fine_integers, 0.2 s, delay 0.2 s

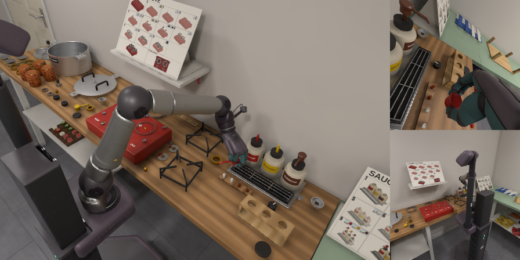R 490 -310 161, 0 0 -100, -26 -97 0, 20, tips 15 28 124, 24 62 126, 6 63 125, -10 41 57, -22 41 52. Base. Camera -203 -621 942, 60 46 -65, 64 -77 5
48960,-30988,16105,-31147,4074,55,1981,1474,2800,12421,2382,6234,12561,586,6327,12504,-954,4090,5700,-2153,4132,5160,0,0,0

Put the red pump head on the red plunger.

58778,-30780,21139,-31341,-1574,24,484,1774,5101,11721,2170,5017,12161,592,5381,12105,-1040,4270,5577,-2121,4140,5141,-1,-3,0
